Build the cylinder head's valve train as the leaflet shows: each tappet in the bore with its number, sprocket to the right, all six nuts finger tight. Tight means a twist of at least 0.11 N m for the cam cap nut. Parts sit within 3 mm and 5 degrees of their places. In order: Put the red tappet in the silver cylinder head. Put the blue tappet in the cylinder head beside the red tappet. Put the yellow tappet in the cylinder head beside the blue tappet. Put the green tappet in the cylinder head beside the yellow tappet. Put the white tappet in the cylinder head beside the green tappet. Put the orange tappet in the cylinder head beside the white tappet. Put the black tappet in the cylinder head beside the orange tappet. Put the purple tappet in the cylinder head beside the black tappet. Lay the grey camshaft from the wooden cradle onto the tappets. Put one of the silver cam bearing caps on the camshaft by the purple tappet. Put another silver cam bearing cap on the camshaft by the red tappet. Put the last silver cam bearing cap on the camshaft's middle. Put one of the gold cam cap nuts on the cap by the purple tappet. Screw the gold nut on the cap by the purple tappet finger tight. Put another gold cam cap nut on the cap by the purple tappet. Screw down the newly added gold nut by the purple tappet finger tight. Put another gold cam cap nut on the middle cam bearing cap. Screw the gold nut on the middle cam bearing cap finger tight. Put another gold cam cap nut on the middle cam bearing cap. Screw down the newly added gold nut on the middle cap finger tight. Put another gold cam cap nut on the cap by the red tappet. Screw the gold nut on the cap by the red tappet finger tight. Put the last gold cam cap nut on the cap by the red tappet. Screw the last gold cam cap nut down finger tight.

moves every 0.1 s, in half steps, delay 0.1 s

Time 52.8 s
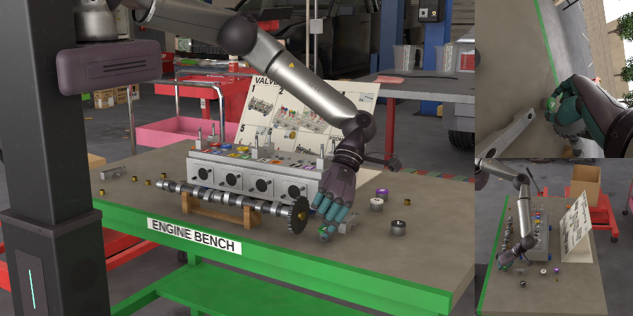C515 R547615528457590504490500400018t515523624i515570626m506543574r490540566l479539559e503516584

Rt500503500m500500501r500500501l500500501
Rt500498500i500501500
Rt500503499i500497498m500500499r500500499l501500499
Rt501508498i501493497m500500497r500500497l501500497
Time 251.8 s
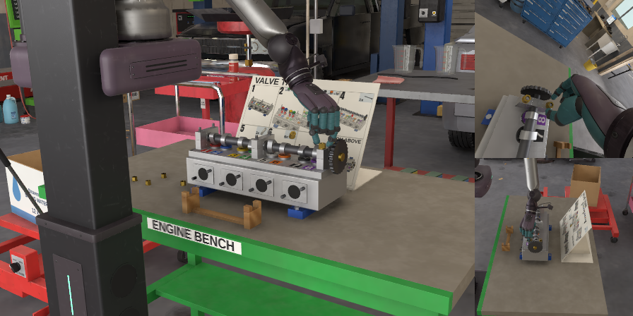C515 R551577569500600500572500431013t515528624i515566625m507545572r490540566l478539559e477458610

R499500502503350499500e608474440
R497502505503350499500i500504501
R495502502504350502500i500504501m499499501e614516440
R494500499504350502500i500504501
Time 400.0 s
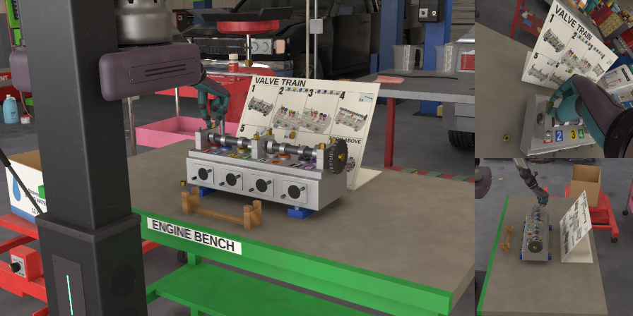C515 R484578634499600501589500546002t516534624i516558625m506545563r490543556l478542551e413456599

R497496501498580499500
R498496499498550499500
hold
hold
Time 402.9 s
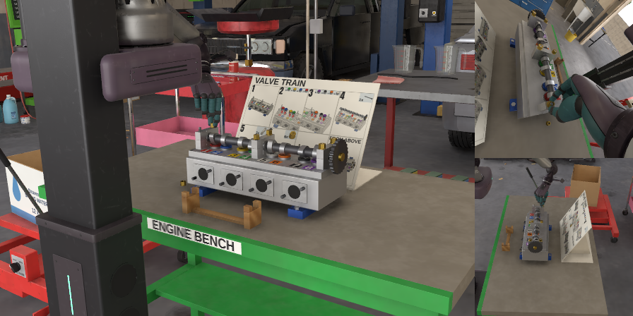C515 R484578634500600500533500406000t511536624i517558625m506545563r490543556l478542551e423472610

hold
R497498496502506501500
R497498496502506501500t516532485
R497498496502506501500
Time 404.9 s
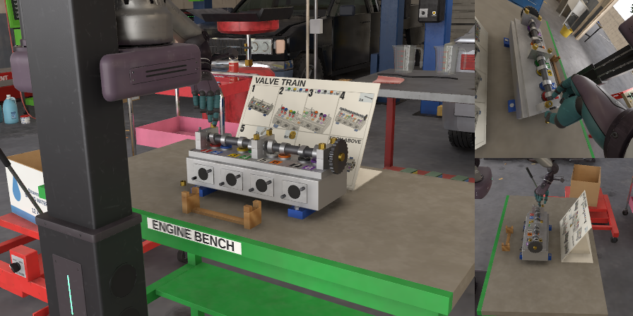C515 R483576634500600500527500404021t515521624i515572625m507543573r490541563l479539558e425471610

R486446493496448507500
R474446489495418511500r500500502l500500501
R460454487492394512500r500499501
R451466482488380512500r500499501
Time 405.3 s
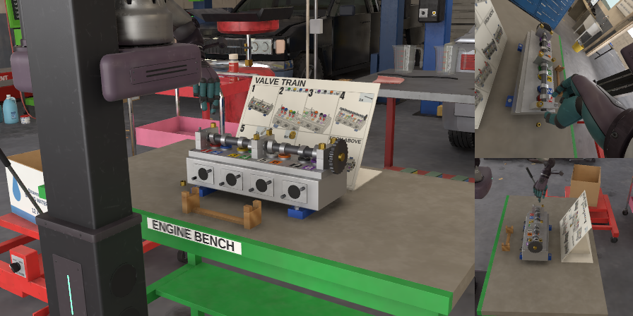C515 R481567633496600498555500417023t515520624i515573625m507544574r490541565l479539559e419463606

R446486482485374508500
R448506483483372507500
R451524487482372505500
R457536488481372502500
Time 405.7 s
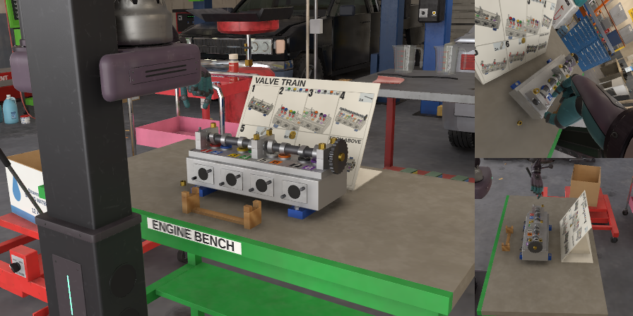C515 R472565631496599486596500473023t515520624i515573625m507544574r490540566l479539560e408453594

R461544489481372497500
R468550489483370494500
R470556489485370490500
R474560489487370489500
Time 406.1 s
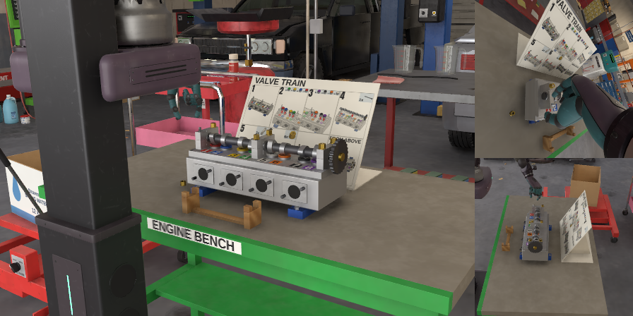C515 R467573629512597477589500545023t515520624i515573625m507544574r490540566l479539560e399452587

R477564488488374488500
R480568486492378485500
R484578488495394487500
R487592489498422490500
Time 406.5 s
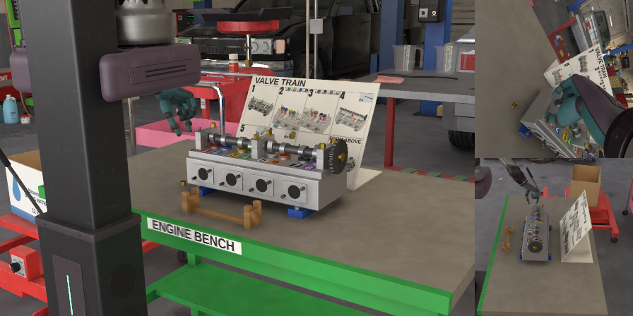C515 R463583628533593487537500593023t515520624i515573625m507544574r490540566l479539560e386468580

R490608493500454496500
R496622496501478498500
R497616496e502630474
R500594496e503600475
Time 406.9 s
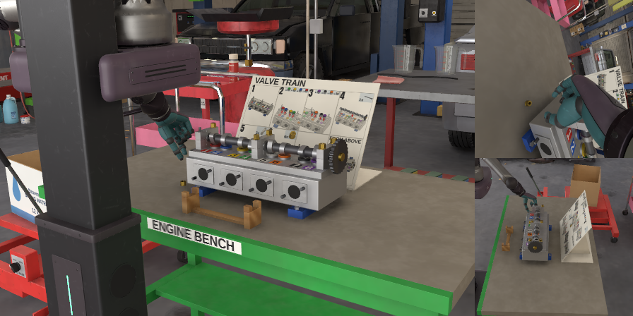C515 R461601627539592496510500600023t515520624i515573625m507544574r490540566l479539560e378498572

R502562496e504566482
R501534498
hold
R500504500
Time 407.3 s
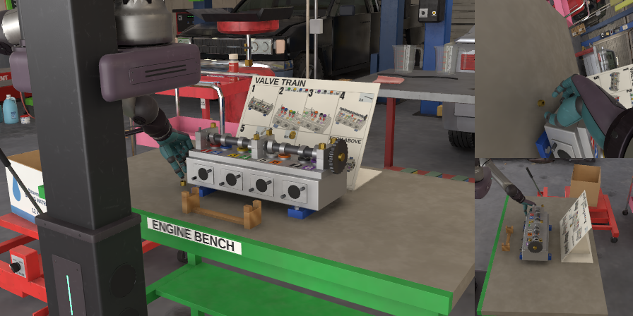C515 R461612627539592496510500600023t515520624i515573625m507544574r490540566l479539560e378511569

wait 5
R503498499
hold
hold
Re504488506
Re511476523
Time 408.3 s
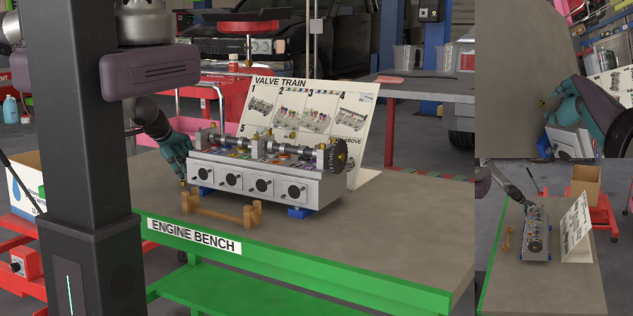C515 R461612627539592496510500600023t515520624i515573625m507544574r490540566l479539560e378512569

Re514462538
Re518456549
Re523454554
R500502500t500504500i500495500e524460550
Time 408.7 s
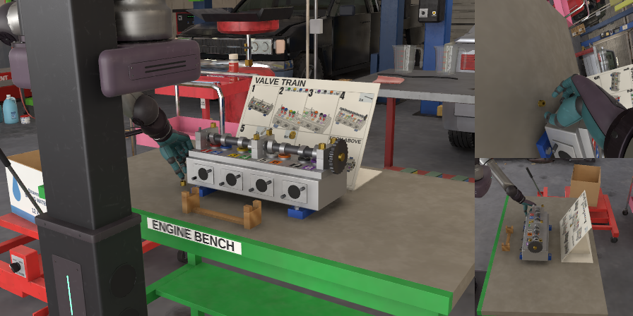C515 R462612627539592496510500600023t515520624i515573625m507544574r490540566l479539560e380507574

R500512500500498500500e516484530
R499524497500496500500t500504500i500495500e510510512
R499528497500494500500t500501500i500498500
R500528496t501505500i501494499m500500499r500500499l500500499
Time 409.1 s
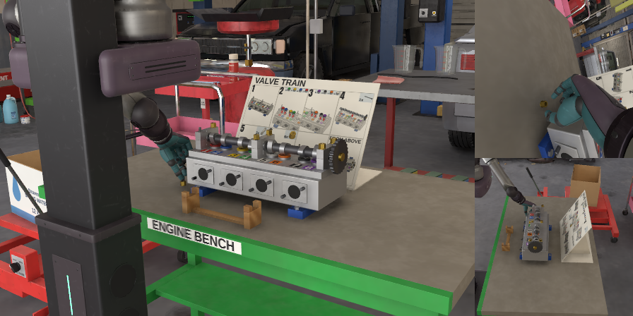C515 R461614627539592497508500600017t515524624i515568625m507544574r490540566l479539560e383503580

R499520497t500499500i500499500m499500500r499500500l501500500
R501512498t500505499i500494499m500500499r500500499l500500499
R501504498t500499500i499502500m500500501r500500501l500500501
hold
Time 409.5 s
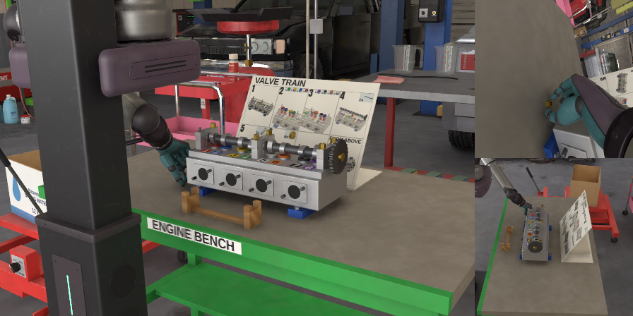C515 R461618627539592497507500600012t515527624i516564625m506544573r490540565l479539559e384507579

Rt500499501
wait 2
R501500498t500503500i500499500
Rt500506500i500496501
Rt500506500
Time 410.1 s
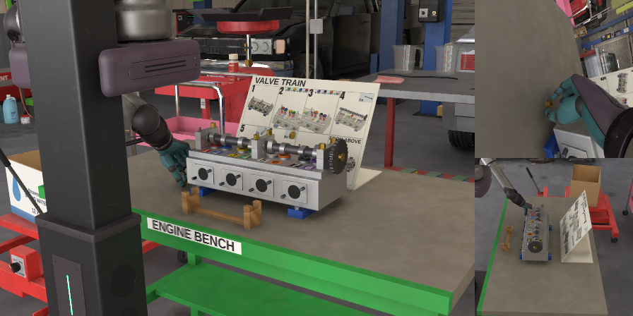C515 R461618627539592497507500600014t515526625i515567625m506544574r490540566l478539560e384507579

R501500498t500505500i500495500
Rt500505500i501493500
Rt500505500i501493500
Rt500505500i501494500
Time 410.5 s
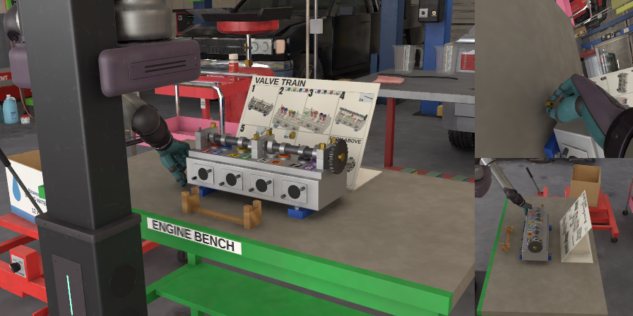C515 R461618627539592497507500600005t515533625i515561626m506544574r490540566l478539560e384507579

R501498498t500503499i501495498l500500499
R501486498t500507497i501491496m500500498r500500498l501500498
R500472500t501510496i502489496m500500497r500500497l501500497
R494462504t501507497i501494498
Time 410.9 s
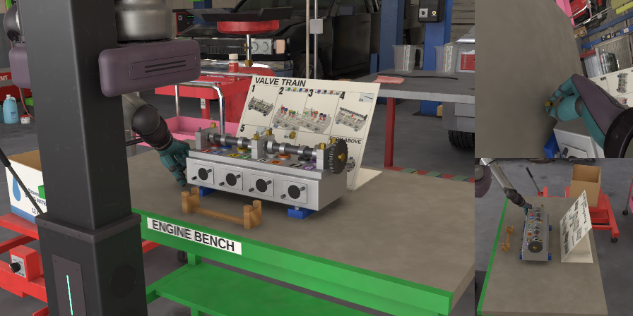C515 R461617627539592497507500600003t515533625i516559626m506544574r490540566l478539559e384507579

R487464509t501506498i501496499m500500497r500500497l501500497
R480488513m500500497r500500497
R479516514m500500497
R484532510t501505499m500500497r500501498l500501499
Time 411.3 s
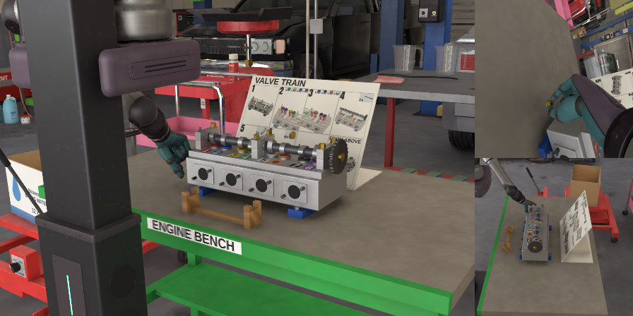C515 R459612629539592497507500600002t515534624i516559626m507544570r490540562l479539556e383501580

R491534505
R496522500
hold
hold
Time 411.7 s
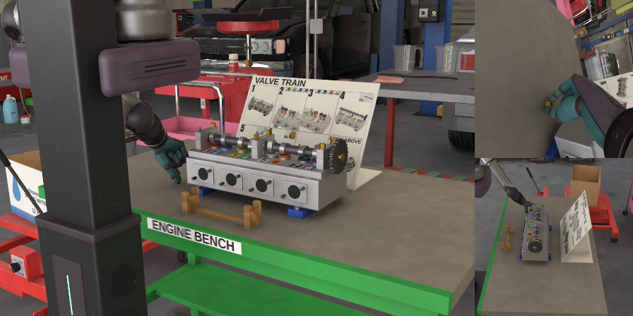C515 R457617630539592497507500600003t515534624i516559626m507544567r490541560l479540555e383505579

hold
Rt501504499i500496499l500500499
R500498500t500501500i500499500l500500499
R502496501t500499500i500501500l500500501
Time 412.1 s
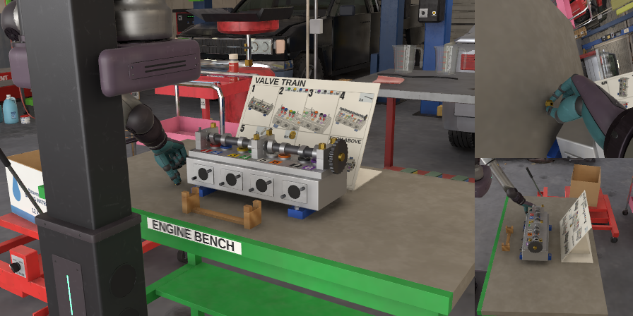C515 R457618630539592497507500600003t515534624i516559626m507544567r490541560l479540554e383506578

Rt500497500i500503500l500500501
R503496499t500495500i500505500
Rt500486500i499514500m500500502r500500502l500500502
Rt500489500i499512500m500499504l501499503
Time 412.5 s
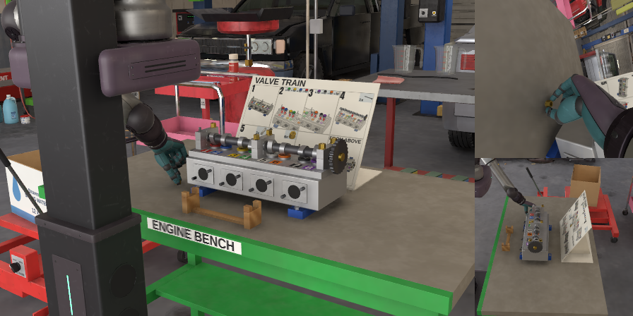C515 R457617630539592497507500600009t515530624i516563626m507544567r490541560l478540555e383505579

Rt500493500
Rm500500505r500500502l500499503
Rl500500502
R501490498i500499500r500500502
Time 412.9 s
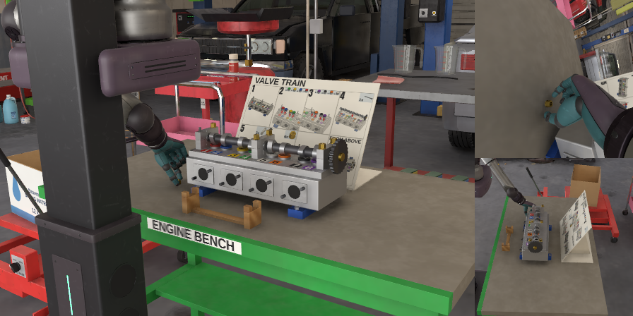C515 R457617630539592497507500600023t515521624i515574626m507543573r490541563l479539559e383505579

R501472498r500500502
R500462500501510503500
R499462502502530505500
R497470505504558511500r500499501
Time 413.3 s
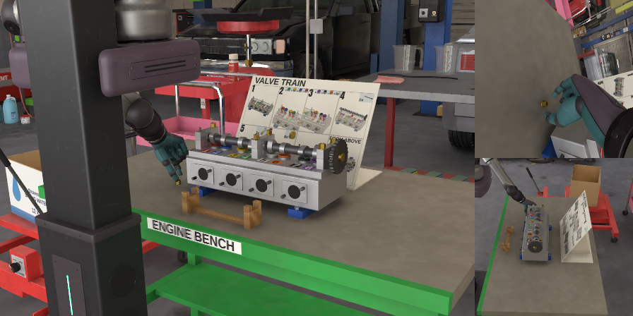C515 R457613630538592497509500600023t515521624i515573626m507544574r490541565l479539559e383502579

R496474507505586516500
R496476509508608520500
R494476508513618520500
R493478505513614518500e495496493
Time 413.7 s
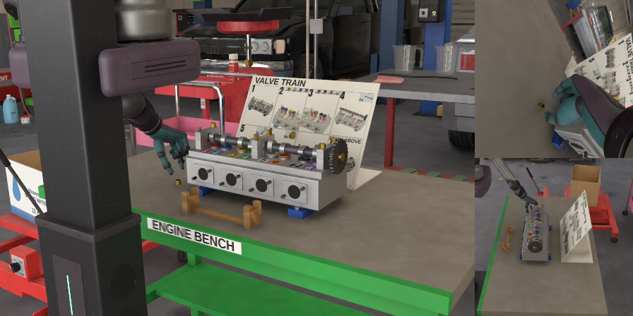C515 R456609631525596485555499584023t515521624i515573626m507544574r490540566l479539559e384493582

R495482502513600513500e497504496
R500488500512586508500
R506496496513578506500
R511506492514582503500
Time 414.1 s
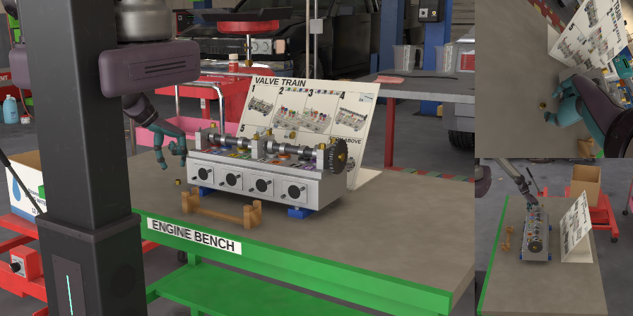C515 R455607632508598483591500541023t515521624i515573626m507544574r490540566l479539559e383492582

R514514489519598503500
R515518487521608499500
R513520487521612499500
R510518489518598495500
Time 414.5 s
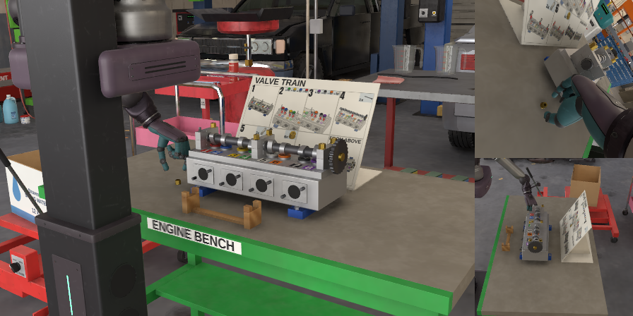C515 R456609631500600492599499486023t515521624i515573626m507544574r490540566l479539559e386498584

R507514490513576495500
R504508496508550497500
R502504496
R501502498503512499500
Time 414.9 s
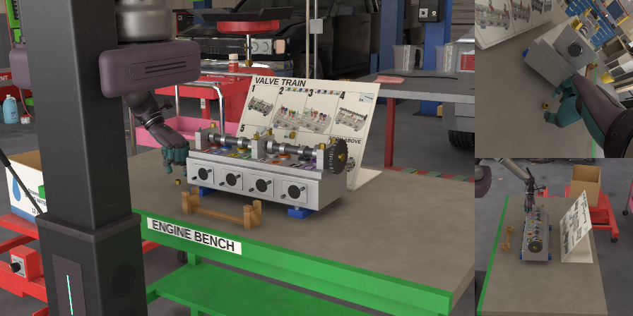C515 R457611630500600500585500447023t515521624i515573626m507544574r490540566l479539559e391502589

R499500497500504500500
R499500497
hold
hold
hold
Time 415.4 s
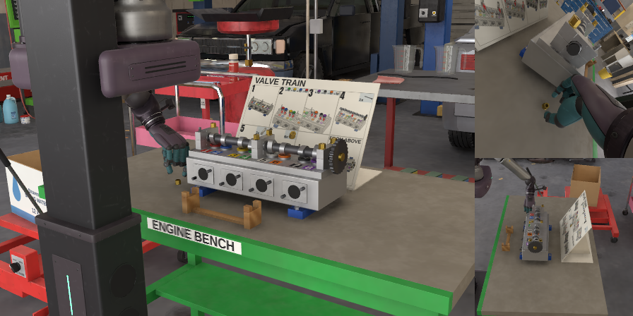C515 R457612630500600500583500444023t515521624i515573626m507544574r490540566l479539559e391503590

R501510498t500505500i500495500
R501522498t500505499i500494499
R501530498t500504500i500496500
R501528498t500504499i500494499
R501520498t500501500i499500500e503524495
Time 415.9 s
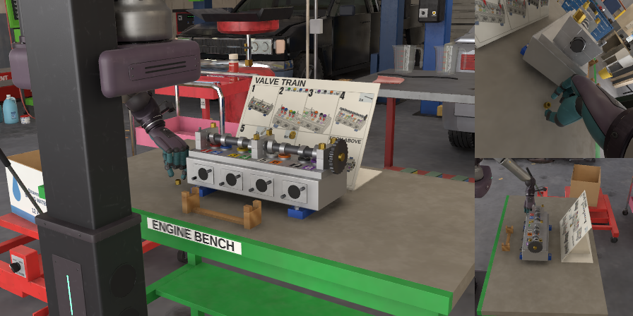C515 R457615630500600500583500444016t515525624i515568625m507544574r490540566l479539559e392505591

R502512496i500501500e499516493
Ri500502500e498510495
hold
hold
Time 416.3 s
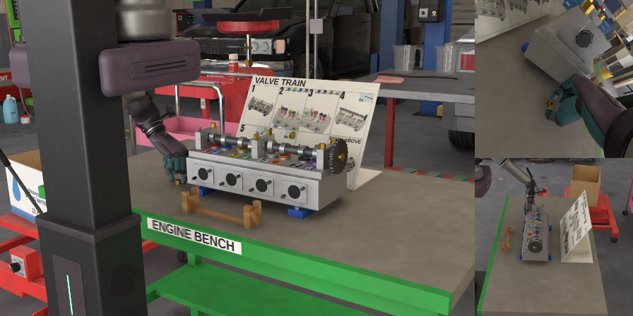C515 R457617630500600500583500444014t515526624i515568625m507544574r490540566l479539559e393508590

hold
R499500497t500504500i500496500
hold
R501502498i500496500
R501500498t499503500i500495500
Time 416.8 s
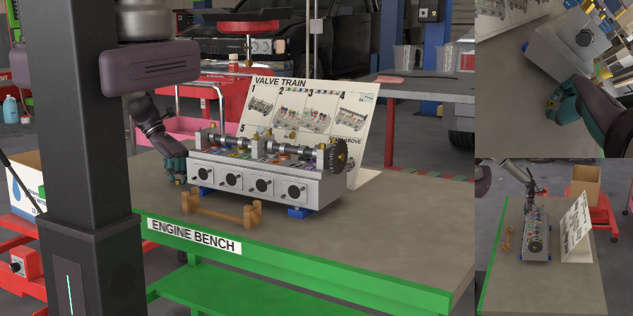C515 R457618630500600500583500444011t515529624i515565625m507544574r490540566l479539559e393508590

Rt499503500
Rt500503500i501495500
Rt500503500i500495500
R501496498t500503500i500495500
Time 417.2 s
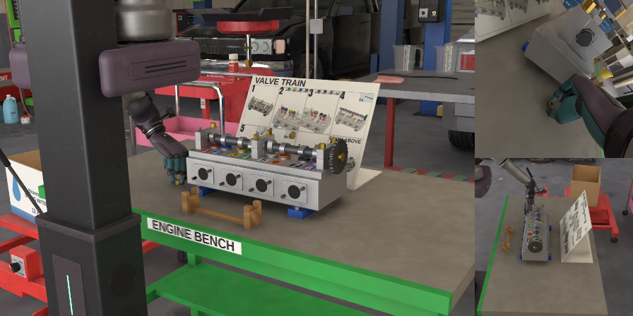C515 R457618630500600500583500444005t515532624i516560625m507544574r490540566l479539559e393508590

R501482498t500501500i500498499
R501462498t501506498i501494497m500500498r500501498l500500499
R501430498t502510497i502490496m500500497r500500497l500500497
R502406496t501511497l501500497
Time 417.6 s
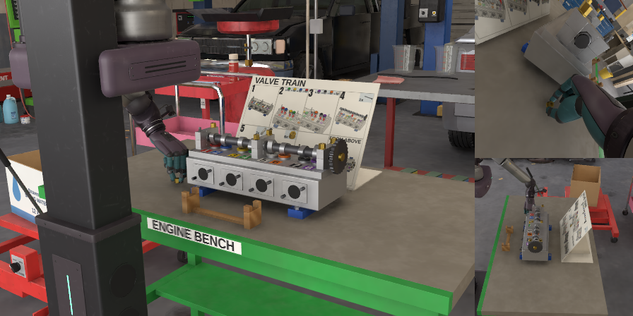C515 R457616630500600500583500444004t515532624i516558625m507544574r490540566l479539559e392506590

R504392496500498500500t501511497m500500497r500500497
R507394495500496500500m500500497r500500497l501501498
R507424495i501490497m500500497l500500498
R504458496m500500497r500500497l500500498e488476488
